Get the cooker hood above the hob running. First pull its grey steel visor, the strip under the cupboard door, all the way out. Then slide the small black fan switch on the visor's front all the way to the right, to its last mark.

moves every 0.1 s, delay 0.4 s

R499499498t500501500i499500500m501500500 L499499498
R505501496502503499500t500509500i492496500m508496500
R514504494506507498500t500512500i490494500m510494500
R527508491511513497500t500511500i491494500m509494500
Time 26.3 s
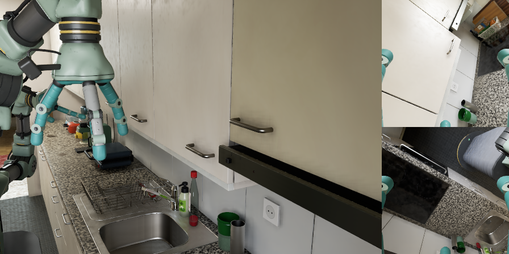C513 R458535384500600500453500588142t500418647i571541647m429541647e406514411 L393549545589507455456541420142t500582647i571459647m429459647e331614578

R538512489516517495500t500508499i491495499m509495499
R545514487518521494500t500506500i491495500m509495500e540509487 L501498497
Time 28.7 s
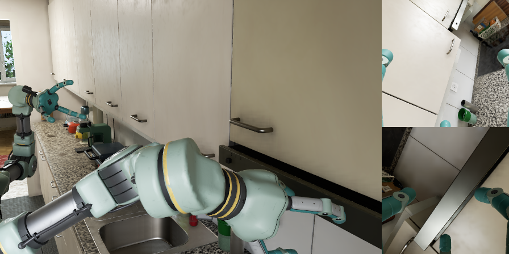C513 R542562366579544543538410523088t500448647i545526647m455526647e470557402 L394549545589507455456541420142t500582647i571459647m429459647e331614578

hold
hold
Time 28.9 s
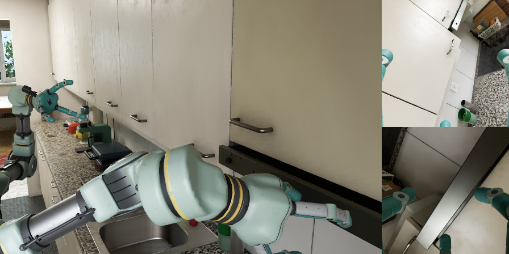C513 R543563366580543542538409520088t500448647i545526647m455526647e472560402 L394549545589507455456541420142t500582647i571459647m429459647e331614578

hold
R499499497
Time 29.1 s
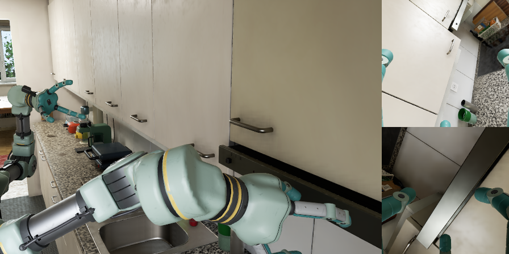C513 R543562366580542542537409520088t500448647i545526647m455526647e472560403 L393549545589507455456541420142t500582647i571459647m429459647e331614578

hold
hold
hold
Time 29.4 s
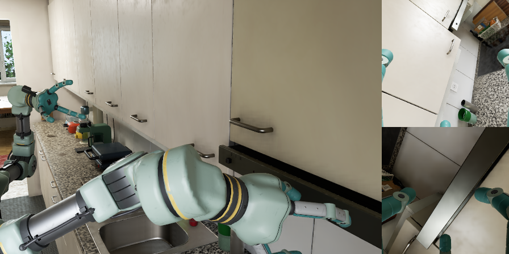C513 R543562366580542542537409520088t500448647i545526647m455526647e472560403 L393549545589507455456541420142t500582647i571459647m429459647e331614578

R498499499
hold
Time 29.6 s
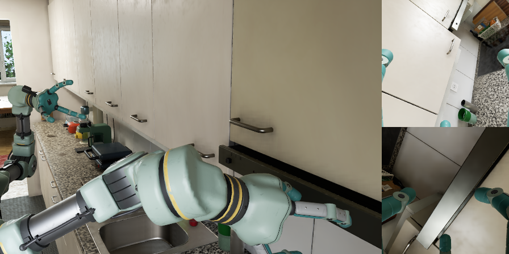C513 R543563366580542542537409520088t500448647i545526647m455526647e472560403 L393549545589507455456541420142t500582647i571459647m429459647e331614578

R500499500501500499500
R507499502503500495500
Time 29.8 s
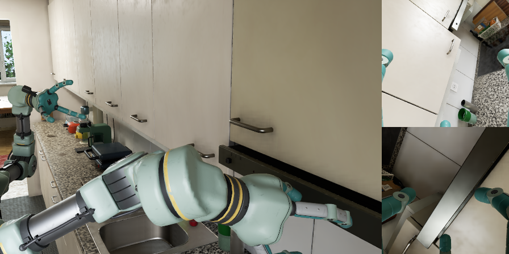C513 R543562366580542542537409520088t500448647i545526647m455526647e472560402 L393549545589507455456541420142t500582647i571459647m429459647e331614578

R515501504506500490500
R524503507508500485500
R528503509509500483500
R530502511509500483500
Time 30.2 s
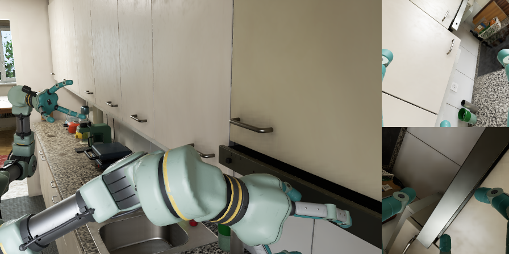C513 R543562366580542542537409520088t500448647i545526647m455526647e472560402 L393549545589507455456541420142t500582647i571459647m429459647e331614578

R529501512508500485500
R526500512505500490500
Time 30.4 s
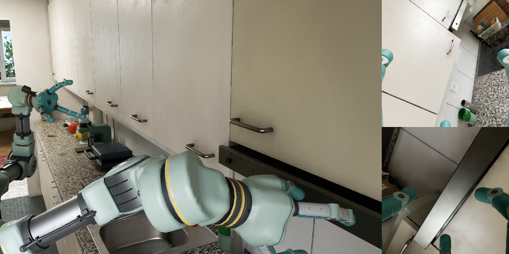C513 R546562367582537543532407517088t500448647i545526647m455526647e474563403 L393549545589507455456541420142t500582647i571459647m429459647e331614578

R522499511
R516498508
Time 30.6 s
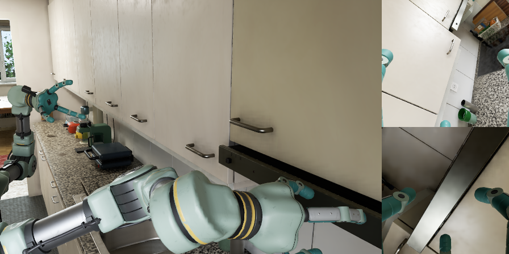C513 R551563369586526545523403512088t500448647i545526647m455526647e476568404 L393549545589507455456541420142t500582647i571459647m429459647e331614578

R511498506
hold
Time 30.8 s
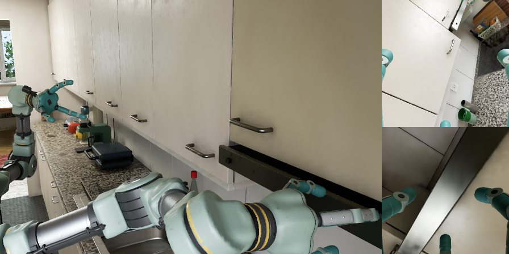C513 R557563371587515546513401507088t500448647i545526647m455526647e477571405 L394549545589507455456541420142t500582647i571459647m429459647e331614578

hold
hold
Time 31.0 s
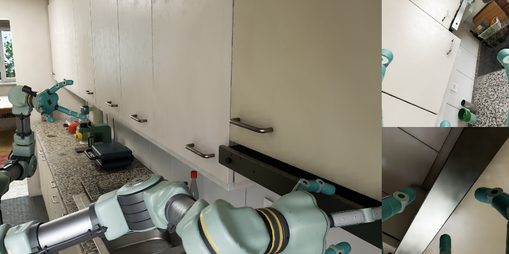C513 R562563373588511547509401505088t500448647i545526647m455526647e477572405 L394549545589507455456541420142t500582647i571459647m429459647e331614578

hold
hold
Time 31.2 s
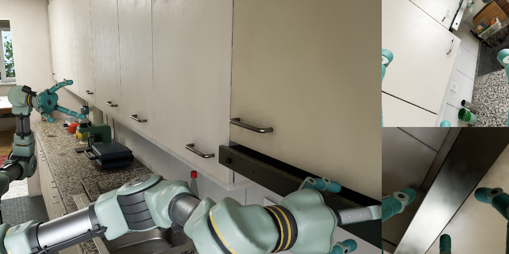C513 R564563375588510547509401505088t500448647i545526647m455526647e477572405 L393549545589507455456541420142t500582647i571459647m429459647e331614578

hold
hold
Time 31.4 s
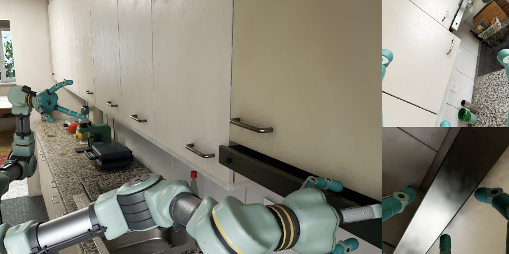C513 R565563375588510546509401505088t500448647i545526647m455526647e477572405 L393549545589507455456541420142t500582647i571459647m429459647e331614578

hold
Rt500505500i496498500m504498500 L507498489498499502500t500495500i495503500m504503500
Rt500512500i490494500m510494500 L516498479496499504500t500488500i489506500m511506500
Rt500512500i490494500m510494500 L527498466493498507500t500488500i490506500m510506500
Rt500512500i490494500m510494500 L534497459491498509500t500490500i491505500m510505500e530479503
Rt500500499i489494500m511494500 L539497454490498510500t500494500i490506500m510505500e538474502
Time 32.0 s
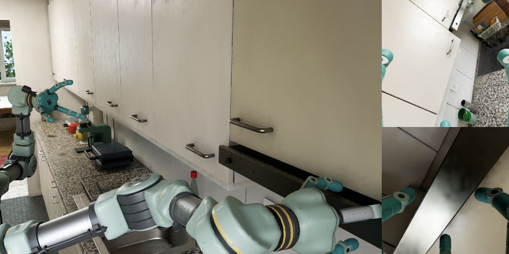C513 R565563375588510546509401505088t500448647i545526647m455526647e477572406 L393549545589507455456541420142t500582647i571459647m429459647e331614578

Rt500503499i496498499m504498499 L540497452490498510500t500495500i490506500m510506500e546473499
Rt500516495i482489493m518489493 L540498452490497510500t500495500i490506500m509506500e550472497
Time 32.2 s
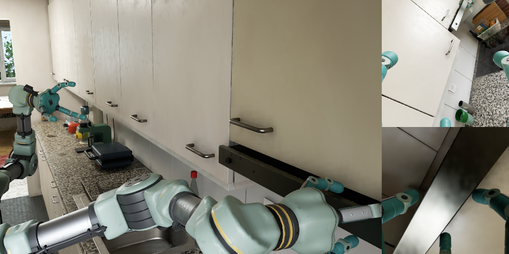C513 R565563375588510546509401505075t500455647i540523647m460523647e477572406 L397549541589508455456537418131t500574647i563463647m436463647e332612578

R498499498t500530491i470482484m530482484 L540498453489497510500t500494500i492505500m508505500e554472493
Rt500536486i465478478m535478478 L540498453489497511500t500493500i496502500m504502500e555472490
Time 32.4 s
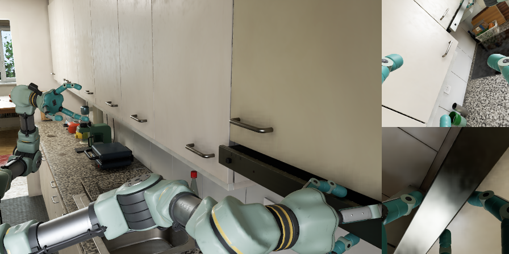C513 R565563375588511546509401505065t500458647i535520647m465520647e477572406 L404549534589511456455529416120t500568647i559466647m441466647e336609579

Ri473480482m527480482 L540498454489498510500t500492500i497502500m504502500e555473485
Rt500539484i479478484m521478484 L539498453490498510500t500499500m501501500e555473481
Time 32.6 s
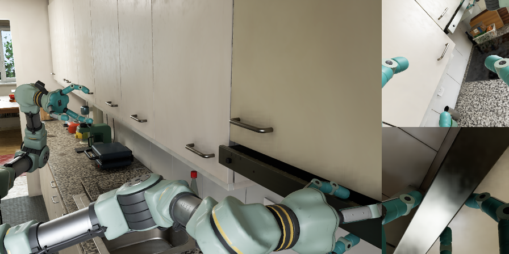C513 R565563375588510546509401505061t500457646i531519647m469519647e477572406 L411549525589515456454521414108t500565647i552470647m448470647e343604579

R496498497t500538485i483479486m517479486 L539499454490497510500t500494500i486508499m513508499e554478479
R490498494 L539499454490497510500t500499500i499500500m501501500
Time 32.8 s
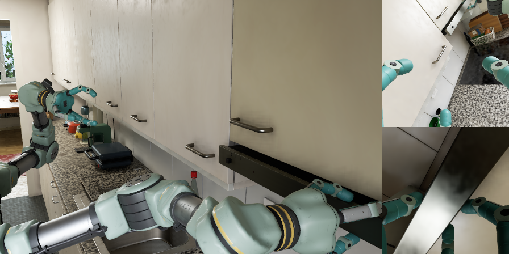C513 R565563375588510546509401505043t500459646i517517642m483517642e477572406 L419549517589518457455512412099t500561647i548473647m452472647e353598578

R483498491 L539499454490497510500t500496500
R475497487 L539500454490497510500m495497500
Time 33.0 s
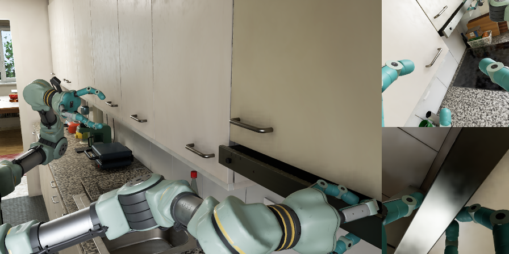C513 R565563375588511546510401505037t500460646i510518640m490517640e477572406 L427549509588521457456503410094t500557647i547473647m453473647e363593576

R470497484 L539500455490497510500
R466497482 L539500456489497510500
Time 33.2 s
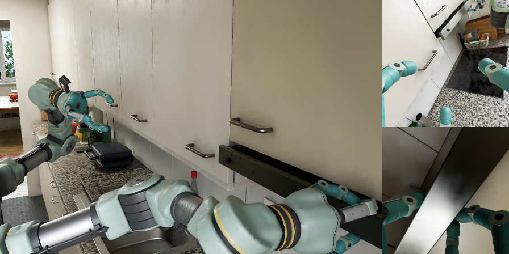C513 R565563375588511546510401505037t500461646i509518640m491518640e477572406 L434549501587524457457494410084t500555647i541477647m458476647e372588572

R464497481t500536486i486478487m514478487 L539501456489497510500e545494462
R465497481 L539501456489497510500
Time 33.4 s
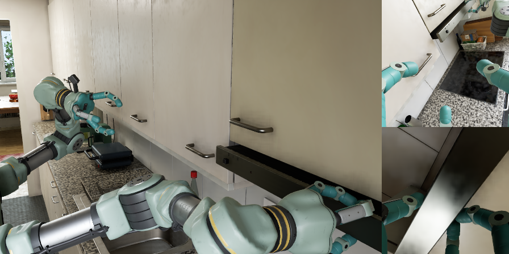C513 R562563374588511546510401505037t500461646i508518640m492518640e477572406 L442549493586528457460486410087t500554647i543475647m457475647e382583567

R467497482e498492494 L539502456490497510500
R470497484t500535487i487479488m513479488e494482495 L539501456490497510500
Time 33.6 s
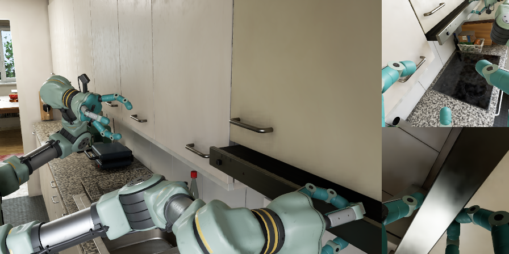C513 R558563371588511546510401505036t500461646i508518640m492518640e477572406 L450550484585531457462477410089t500553647i545474647m455474647e390580561

R474497486i488480488m512480488e490474496 L539502456490498510500
R478497489t500534487i489480489m512480489e490475496 L539502456489498510500
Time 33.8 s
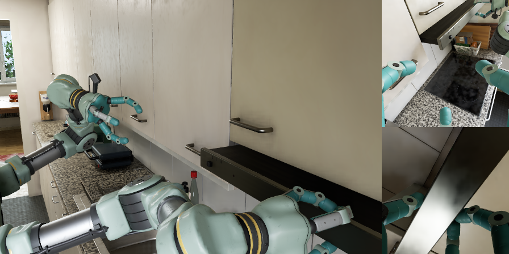C513 R552563368588511546510401505036t500461646i508518640m492518640e477572405 L457550476583533456466469411089t500553647i545474647m455474647e398577554

R482497491m511480489e491480497 L538503457490497510500
R486497493e493485497 L535502460491497508500
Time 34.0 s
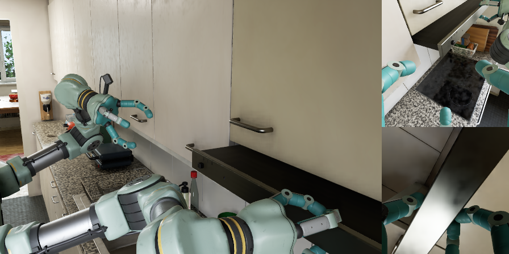C513 R547563366588511546510401505036t500461646i508518640m492518640e477572404 L465551468582536455470461413089t500553647i545474647m455474647e405576547

R489498495e494488497 L530502464494498506500
R490497495e494489497 L522501472496499503500
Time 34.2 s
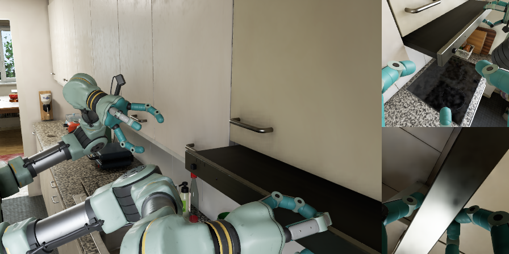C513 R543563364588511546510401505036t500461646i508518640m492518640e475567403 L472551460580539454474453415089t500553647i545474647m455474647e411575539

R489497495e495490497 L514500478
Rt500533488i490480489m510480489 L505499487
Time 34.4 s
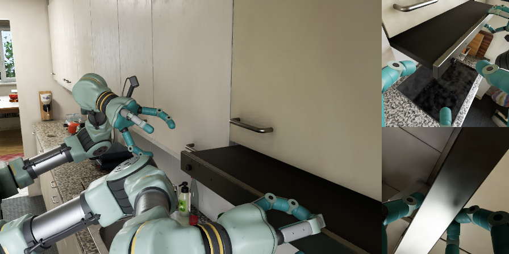C513 R541563362588511546510401505036t500461646i508518640m492518640e473562403 L480552452578541453479447418089t500553647i545474647m455474647e416575531

R489497495 L499498493
Rt500532489i491481490m510481490
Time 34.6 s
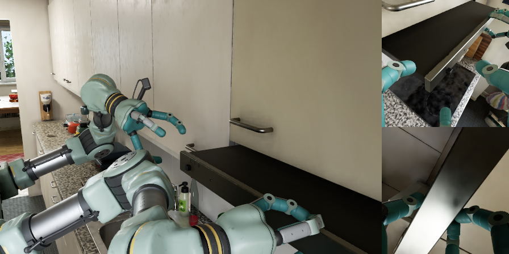C513 R541563362588511547510401505036t500461646i508518640m492518641e472559402 L486553446577543452482443420089t500553647i545474647m455474647e420575523

hold
hold
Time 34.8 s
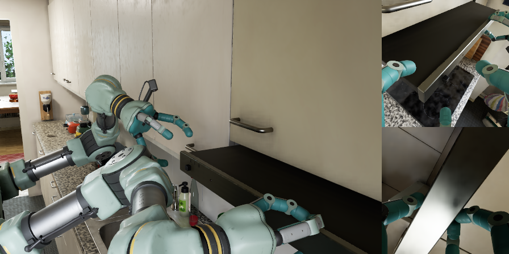C513 R541563362588511547510401505037t500461646i507518641m492518641e470557402 L490554443577543452483442421089t500553647i545474647m455474647e422575519

Rt500531489i492481491m509481491
Rt500530490i493481492m508482492 L494497500
